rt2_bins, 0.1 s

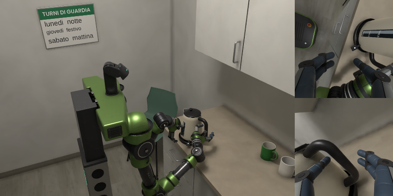R 635 26 1034, 86 50 -7, 40 -77 -50, 66, tips 0 -42 145, 12 41 147, -12 41 147. L 431 38 1040, 32 12 -94, 91 23 34, 46, tips 0 32 146, 12 -31 147, -12 -31 147. Camera -196 -1128 2007, 31 83 -46, 93 -37 -5

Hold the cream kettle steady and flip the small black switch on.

0 118 123 129 128 128 128 121 128 128 128 128 128 128 128 128 128 128 128 128 128 128 128 162 128 128 128 128 128 128 128 128 128
